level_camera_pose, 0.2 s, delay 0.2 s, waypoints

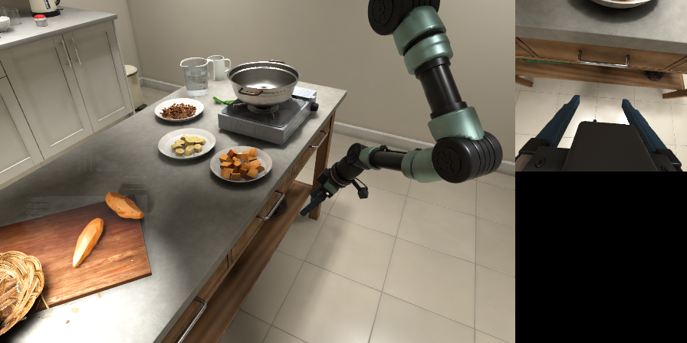R 162 701 785, -44 87 23, 46 0 89, 80. Camera 813, 0 60 80, 100 0 0
R541675446456587523546500589080

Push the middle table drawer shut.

done
